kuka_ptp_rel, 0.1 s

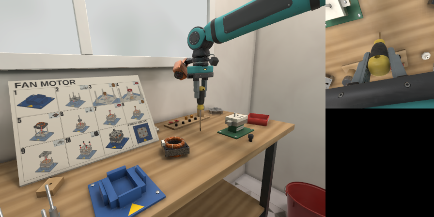R joints -19 -3 103 0 80 8, 593 180 167, 0 0 -100, -18 98 0, 32. Camera 72 581 262, 90 -38 -22, -40 -91 -5

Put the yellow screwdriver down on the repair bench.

PTP_REL {A1 -0.23, A2 -1.67, A3 2.19, A4 0.01, A5 -0.50, A6 0.22}
GRIP(27.8)
